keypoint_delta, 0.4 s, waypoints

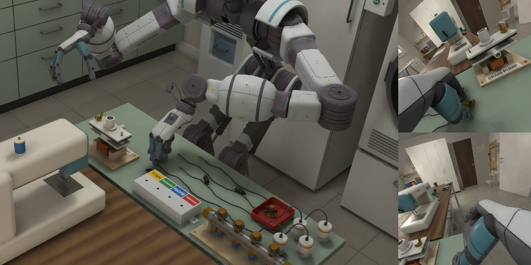R -314 1048 1847, 29 71 -64, -91 0 -40, 91, tips 21 2 153, 30 113 155, 6 113 155. L -4 1187 1613, -4 100 -6, 58 7 81, 11, tips 21 -36 153, 24 -80 155, 9 -54 93. Base. Camera 1211, 6 55 83, 99 -10 0

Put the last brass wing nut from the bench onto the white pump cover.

R500500500504501502495501498t500501500i500500500m500500500 L499500500495499493507501509t500492500i501505500m499500500 B500500500
